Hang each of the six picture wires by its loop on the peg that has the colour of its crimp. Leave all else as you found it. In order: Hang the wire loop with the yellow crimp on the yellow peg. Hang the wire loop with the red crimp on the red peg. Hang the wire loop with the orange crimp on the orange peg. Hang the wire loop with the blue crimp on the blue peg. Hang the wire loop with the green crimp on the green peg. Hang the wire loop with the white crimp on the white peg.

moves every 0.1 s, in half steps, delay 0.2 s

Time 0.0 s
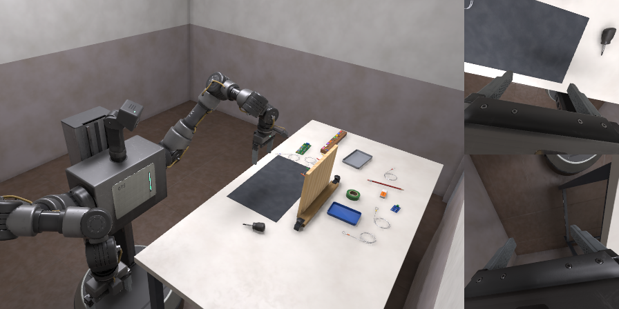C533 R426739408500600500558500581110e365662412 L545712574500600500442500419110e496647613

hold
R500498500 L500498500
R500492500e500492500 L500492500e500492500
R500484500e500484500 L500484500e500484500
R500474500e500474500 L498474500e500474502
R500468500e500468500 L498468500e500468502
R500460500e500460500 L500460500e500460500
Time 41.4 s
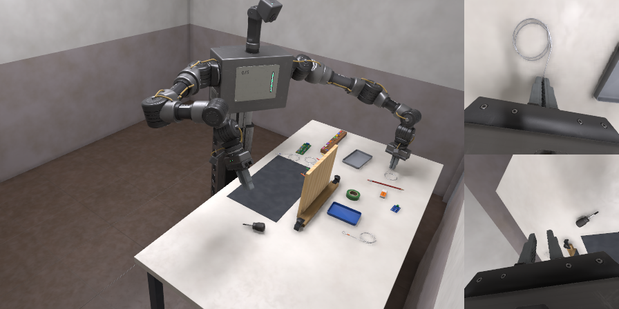C533 R527694493541580456455559567022e441645540 L728755633500600499435501576003e685665671

L427450399473516515500e506470508
L412460380473518517500e502478490
L408468378473518517500
L408470376473518519500
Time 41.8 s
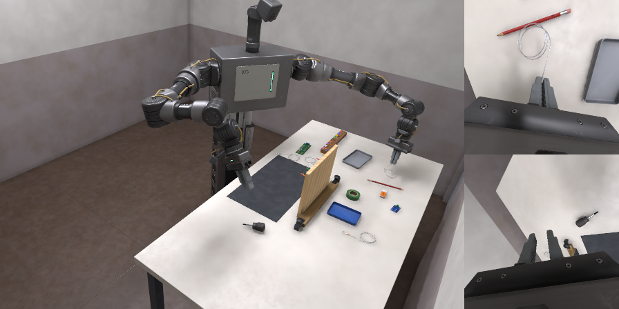C533 R527693494541580456455559567022e441645540 L719742621491599486441506581003e687657674

L408472378473516519500
L406470378473516519500
L406468380473516519500
L411466384473514519500
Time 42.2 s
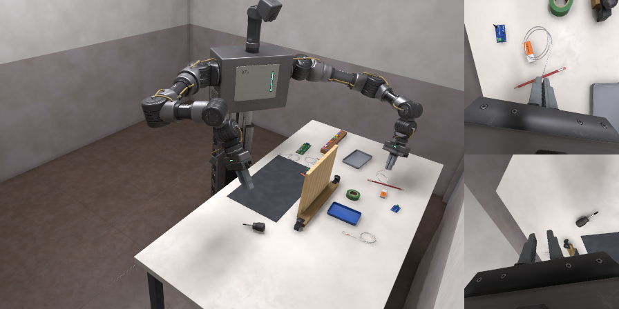C533 R527693494541580456455559567022e441645540 L698735594475592469451516586003e686659666

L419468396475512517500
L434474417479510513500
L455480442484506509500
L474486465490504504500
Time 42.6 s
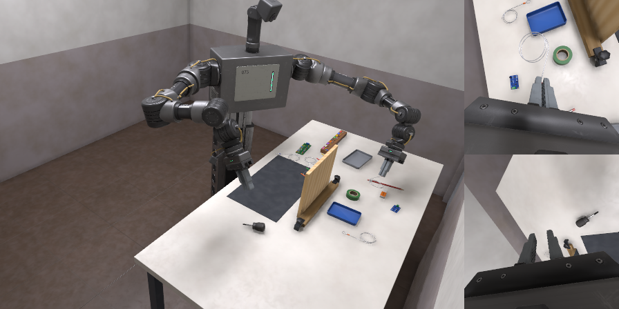C533 R527694493541580456455559567022e441645540 L683729574463583458456524587003e684662658

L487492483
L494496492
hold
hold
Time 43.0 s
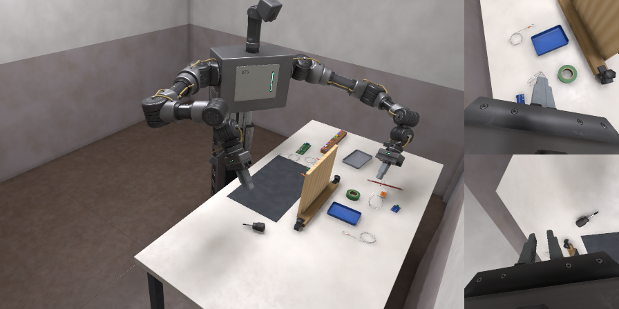C533 R527693494541580456455559567022e441645540 L677726565458578453458529586000e683663654

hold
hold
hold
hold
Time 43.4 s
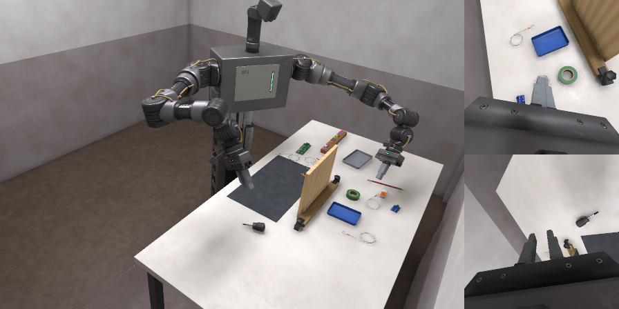C533 R527693494541580456455559567022e441645540 L676726565458578453458529586000e683664654

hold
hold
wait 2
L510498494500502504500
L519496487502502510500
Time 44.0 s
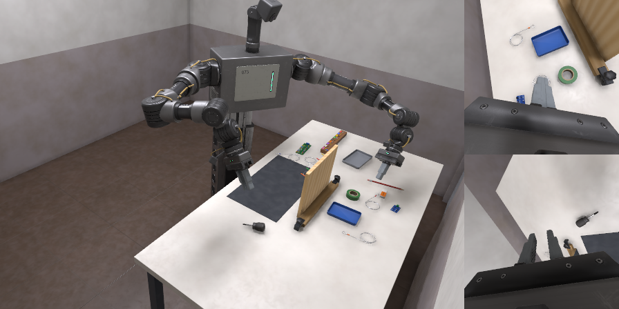C533 R527693494541580456455559567022e441645540 L676726565458578453458529586000e683664654

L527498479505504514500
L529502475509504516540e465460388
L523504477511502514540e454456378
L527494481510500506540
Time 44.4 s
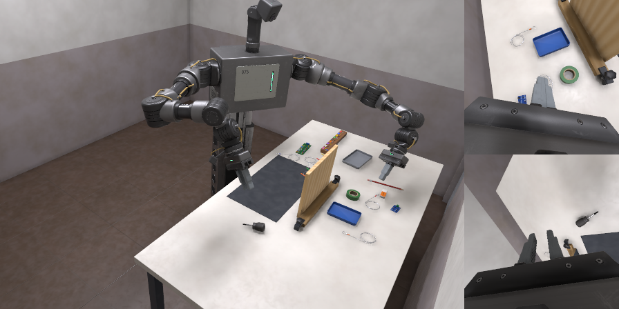C533 R527693494541580456455559567022e441645540 L680726563453576455458526587000e681662646

L527488487514500495540
L534484492519502487540
L532486509529500475540
L529486527538498460540e504444496
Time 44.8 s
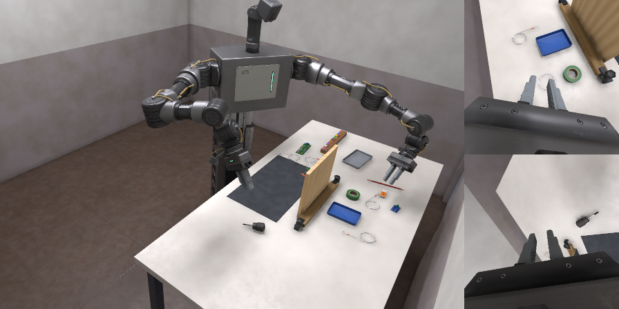C533 R527694493541580456455559567022e441645540 L686725558449577462458516589038e669652620

L522484541542498450540e530430539
L516482547540498446536e536430550
L510486546532498450500e524446537
L506492536524498459500e511462518
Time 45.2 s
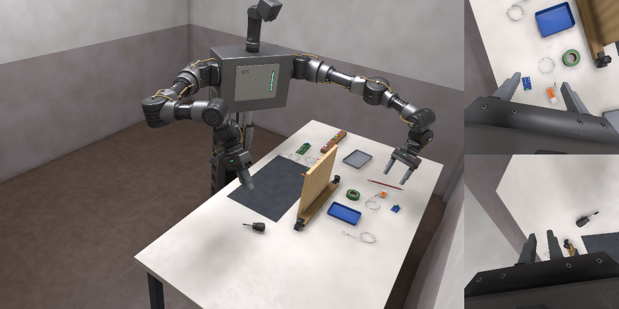C533 R527694493541580457455559567022e441645540 L691723562469593481459505591088e671643621

L503502524517500471500e502476506
L503506512509500484500
L500506506506500494500
hold
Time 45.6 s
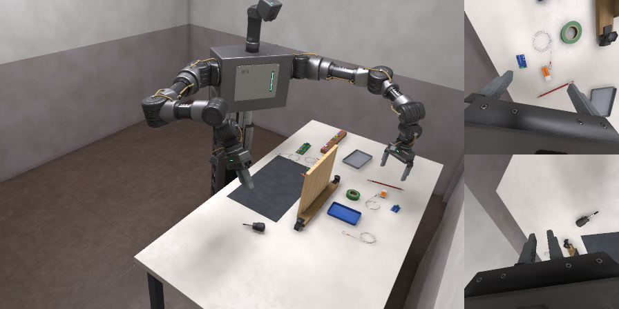C533 R527693494541580456455559567022e441645540 L692721570497600498459501591110e674634627

L500500502
hold
hold
L494516502500498500460
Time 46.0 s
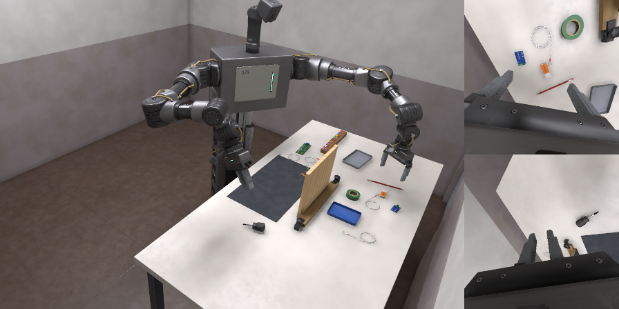C533 R527693494541580456455559567022e441645540 L692722571500600500459500591110e673634626

L490536504500494500460
L482566511502486500460
L477586515502478500460
L473590517500476500460
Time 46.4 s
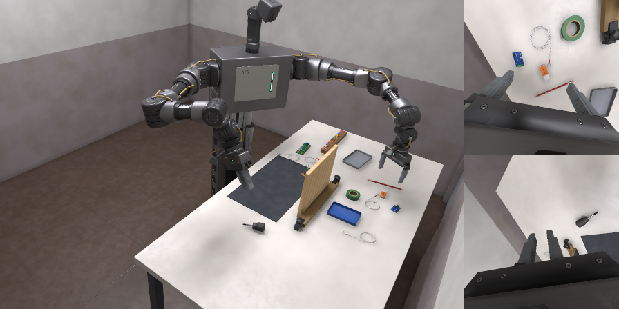C533 R527693494541580456455559567022e441645540 L691726571500600500457500590100e674636626

L475578515498480500460
L483560513498484500460
L488542507498488500472
L494524502
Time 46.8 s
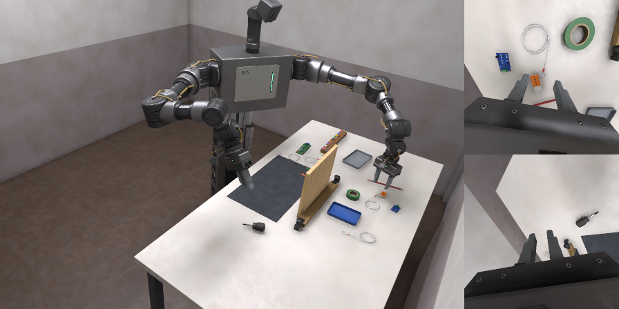C533 R527694493541580456455559567022e441645540 L686743574500600501444499583043e675646628

L496514500
L500504500500498500500
L500502500
hold
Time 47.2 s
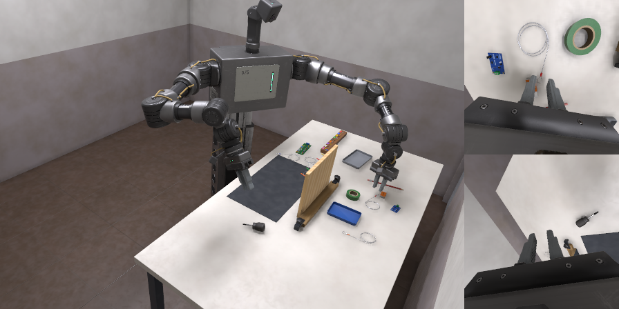C533 R527694493541580456455559567022e441645540 L685748575500600500440500580022e675650628

hold
L500520500
L500542500500498500500
L498554500
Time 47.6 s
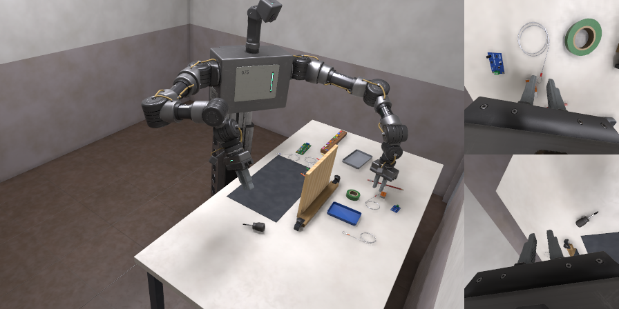C533 R527693494541580456455559567022e441645540 L685748575500600500440500580022e675651628

L500548498
L500534498
L500520500
hold
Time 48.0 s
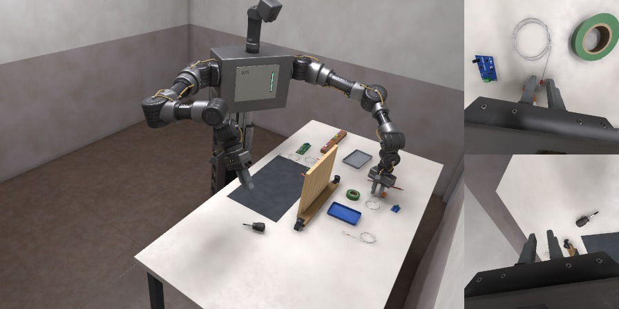C533 R527694493541580456455559567022e441645540 L685758575500600500439499579022e672656626

hold
hold
L500502500500500500478
Le498496498
hold
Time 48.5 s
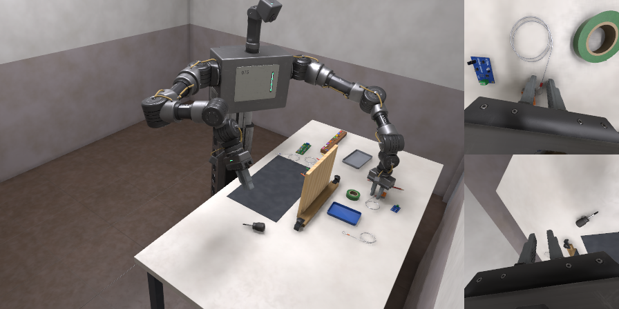C533 R527693494541580456455559567022e441645540 L685759575500600500439500579022e672658625

hold
hold
hold
hold
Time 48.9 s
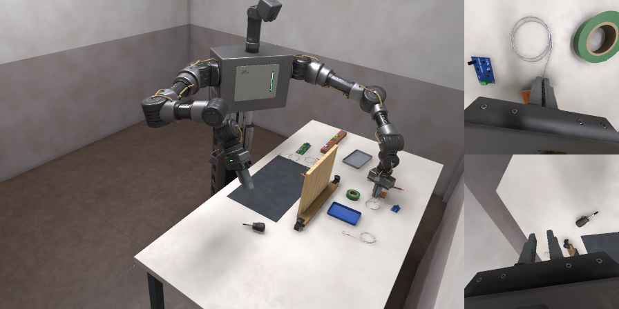C533 R527693494541580456455559567022e441645540 L685759574500600500439500579003e672658625

hold
L500480502
L498456500500498500500
L494430490494496502500
L481420477490494506500
L457420446484490511500
L434432419483488515500
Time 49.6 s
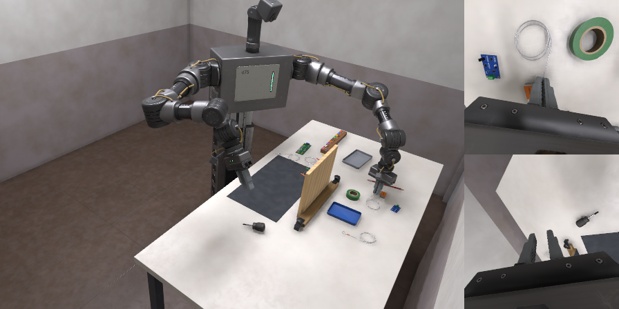C533 R527694493541580456455559567022e441645540 L684752574500600499438501579003e674653627

L418438406483488517500e483478471
L412436406485488517500e478478465
L414436416487490517500e476476467
L425440429489492515500
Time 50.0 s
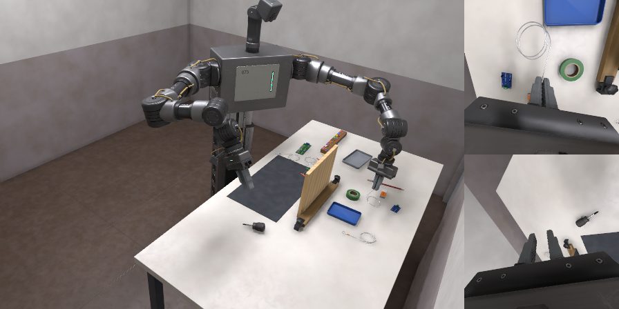C533 R527693493541580456455559567022e441645540 L671736558490599486431503573003e672646624

L443450447491494512500
L460464462492494508500
L477480477496496506500
L487490489
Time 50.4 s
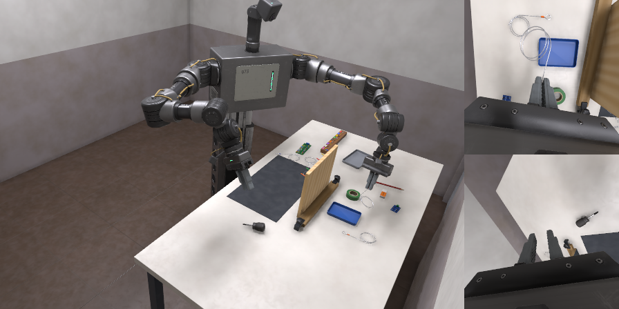C533 R527693494541580456455559567022e441645540 L658726546483596479428502569003e669643620

L496496496498500502500
hold
hold
hold
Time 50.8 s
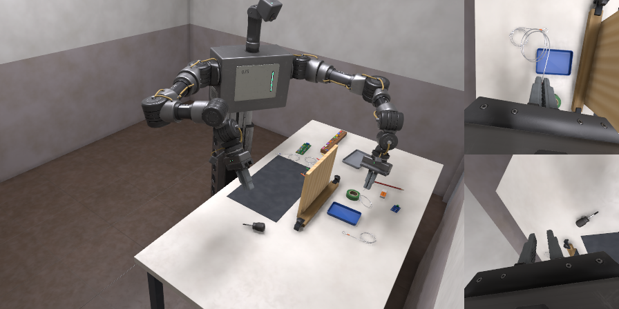C533 R527694493541580456455559567022e441645540 L655723542481595477426502568003e669643619

L500500500
hold
hold
hold
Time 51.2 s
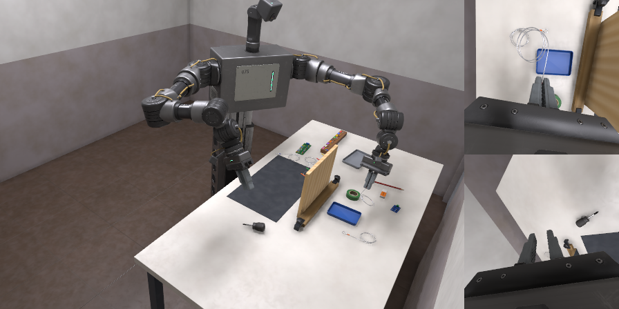C533 R527693494541580456455559567022e441645540 L655723542480595476426502568003e669643619

hold
hold
B502500504
B507500515
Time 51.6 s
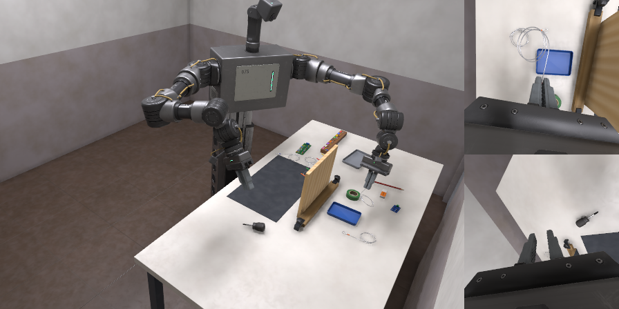C533 R527693494541580456455559567022e441645540 L655723542480595476426502568003e669643619

B515500532
R508502498 L506502500 B522501549
B528502561
L508504502 B530502566
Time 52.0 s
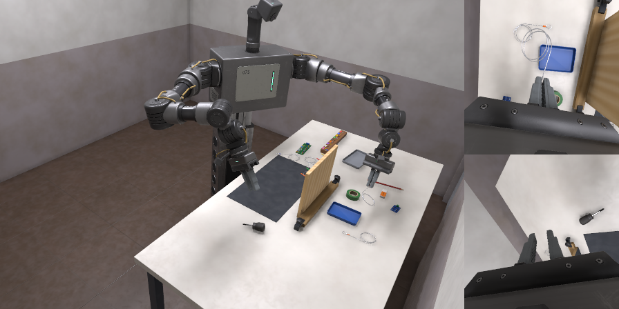C533 R534693491543580458452560565022e448645534 L661722546482595475424502564003e672643622

R506500502 L504502502 B530502563
B527501557
R494496502 B521501544
B513501529
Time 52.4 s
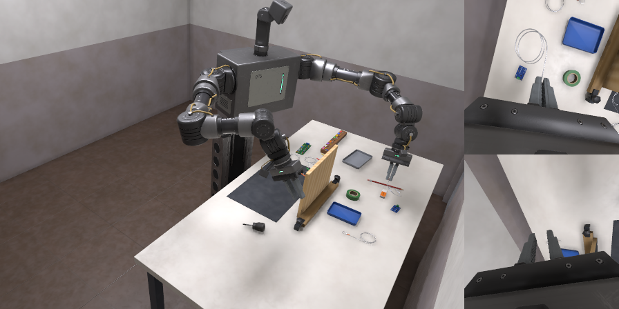C533 R580694485550580468439559553022e488645506 L691723564487595472412501547003e686643643

L494496500 B506500515
R494498502 L494496500 B501500512
R492498500 L494496498 B499500524
R498498502 L500498502 B499500542
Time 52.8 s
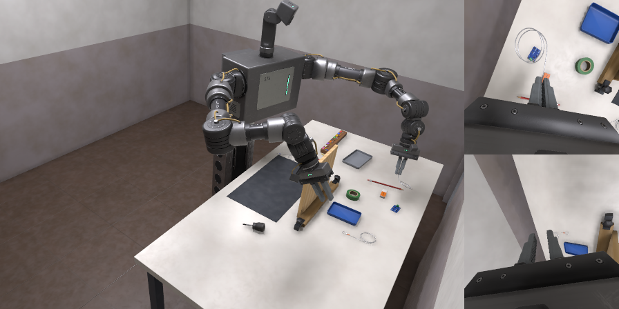C533 R595694485552580472435559549022e499645501 L700723572489595471408501540003e688643650

R506498504 B500500556
R510500506 B500500564
L504502504 B500500570
B500500569
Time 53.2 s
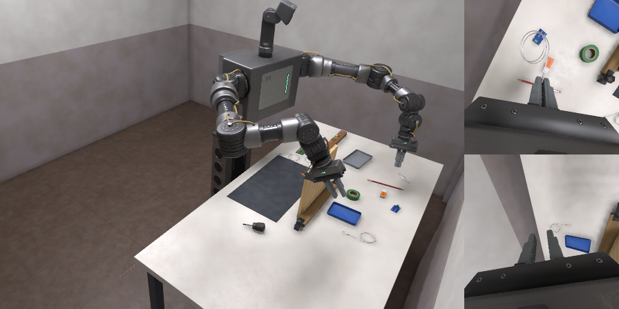C533 R611693492556580478431559541022e514645498 L707723590493595471405502530003e687643665

R496498500 B500500565
B500500555
B500500542
R500500498 L500500498 B500500525
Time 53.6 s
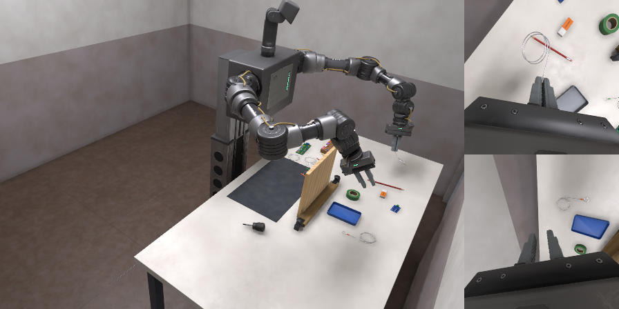C533 R642693510559580489424559527022e545645497 L716723626498595469401502511003e682643695

R496500494 L498500494
R494500492 L496498492
hold
hold
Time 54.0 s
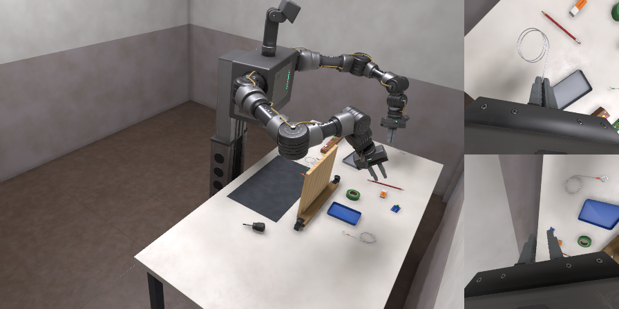C533 R654693520559580494422559520022e559645498 L718723642501595469400501502003e677643708

hold
hold
hold
hold
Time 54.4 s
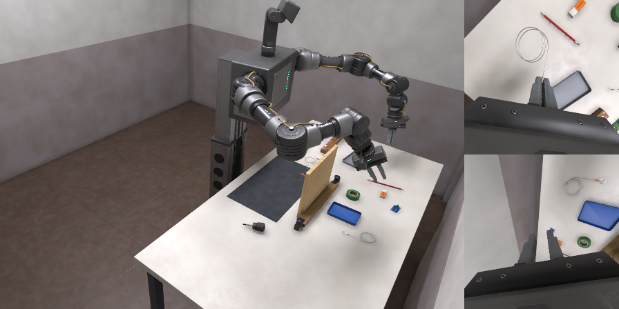C533 R653693519559580494422559520022e558645498 L717723640501595469400502502003e677643707

hold
hold
hold
hold
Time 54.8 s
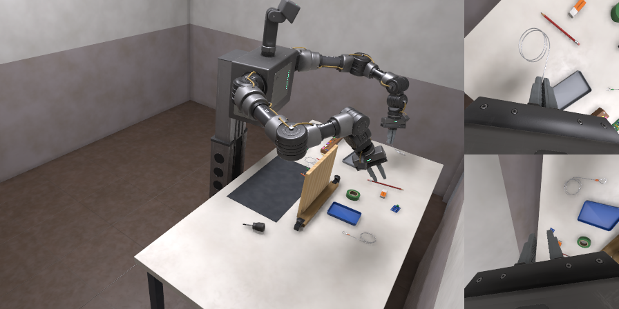C533 R653693519559580494422559520022e558645498 L717723640501595469400502502003e677643707

hold
hold
hold
hold
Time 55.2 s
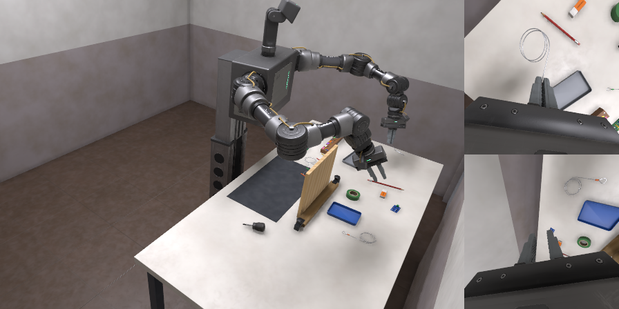C533 R653693519559580494422559520022e558645498 L717723640501595469400502502003e677643707

hold
hold
hold
hold
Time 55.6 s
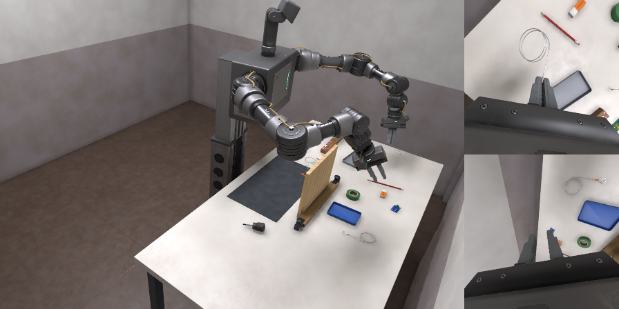C533 R653693519559580494422559520022e558645498 L717723640501595469400502502003e677643707

hold
hold
hold
hold
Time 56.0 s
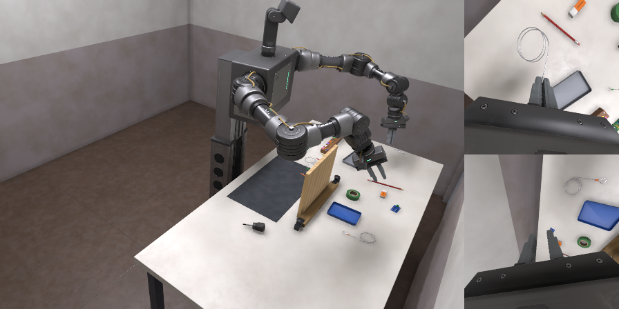C533 R653693519559580494422559520022e558645498 L717723640501595469400502502003e677643707

R492520496508512506500
R484542495517528513500
R474566495527552523500e527488511
R468578495533572526500e535468514
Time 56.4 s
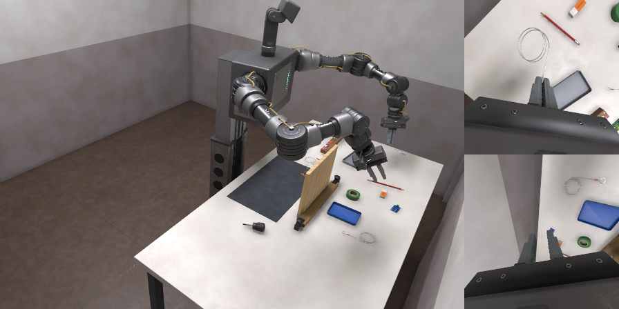C533 R653694519558581494422558523022e558645498 L717723640501595469400502502003e677643707

R464580492535586528500e541462516
R464578492535590526500e543474520
R465580486533596524500e539494520
R469580481529596521500e535516520
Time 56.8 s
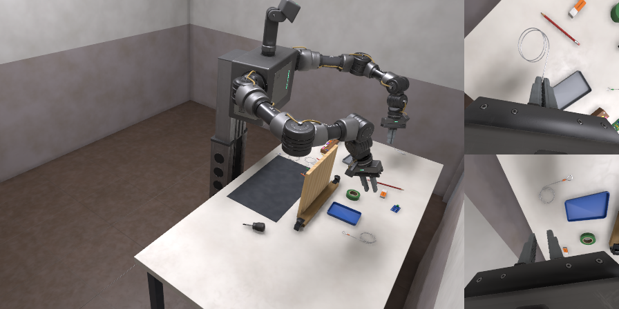C533 R647709518540591490434536566022e564642500 L717723640501595469400502502003e677642707

R471586475527596521500e531526521
R475588473525594519500e533538523
R479590471523590519500e529552525
R483588473519584517500e533558528
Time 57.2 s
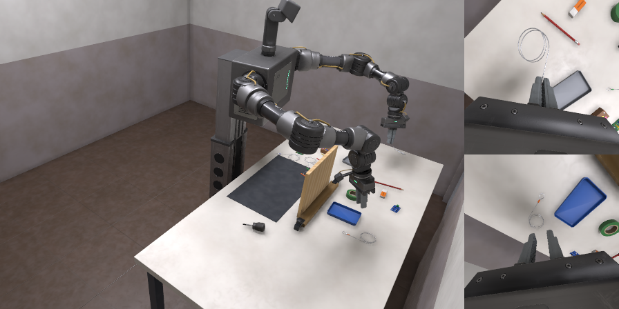C533 R641726514519598491488511599022e571643505 L717723640501595469400502502003e677642707

R487576481513566515500e531550531
R491556488509548512500e529532527
R496534494504528506500e521514517
R500518498500514502500e510504510
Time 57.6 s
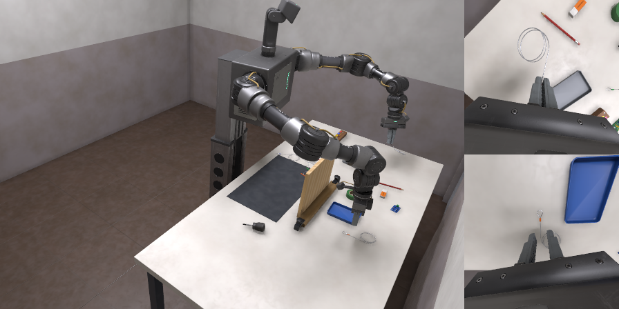C533 R637744509502600499546500589022e579655512 L717723640501595469400502502003e677643707

R500506500500506502500
hold
R500498498500500500500
R500500500
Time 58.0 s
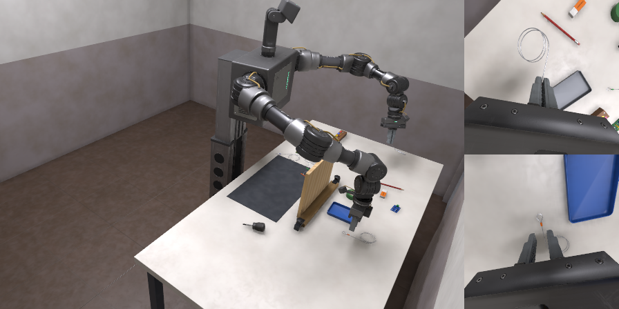C533 R637748508500600500555500583022e581656513 L717723640501595469400502502003e677643707

hold
R500512502
R500532504500498500500
R498548504
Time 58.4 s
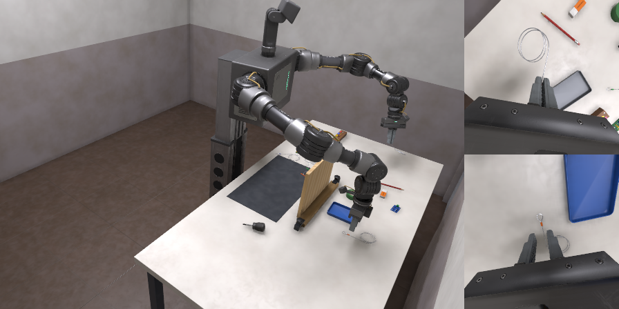C533 R637748508500600500555500583022e581656513 L717723640501595469400502502003e677643707

R500550502
R500542502
R500528502
R498514500
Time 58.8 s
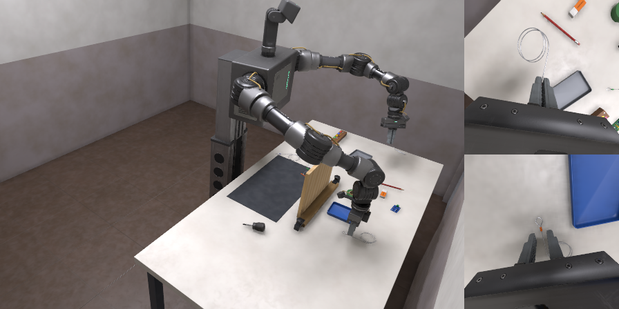C533 R637756508500600500555500584022e582661515 L717723640501595469400502502003e677643707

hold
hold
hold
R500502500500500500478
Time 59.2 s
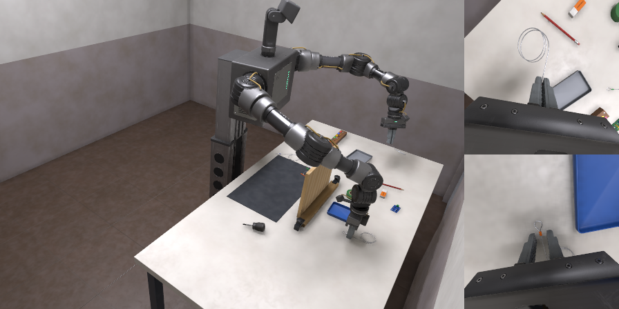C533 R637759509500600500555500584022e583663517 L717723640501595469400502502003e677643707

hold
hold
hold
hold
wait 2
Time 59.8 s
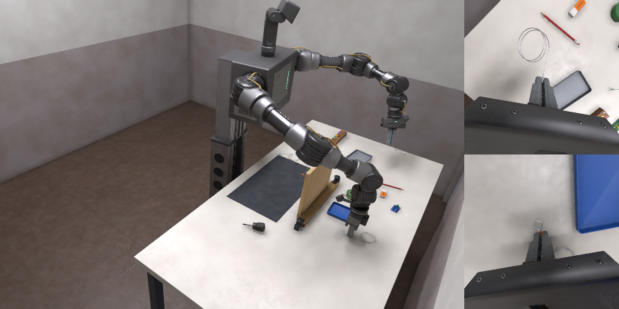C533 R637759509500600500555500584004e583663517 L717723640501595469400502502003e677643707

hold
R500478500
R500454498500494498500
R495424488496474492500
R487412475493448484500e435432439
R472408451487426477500e404426424
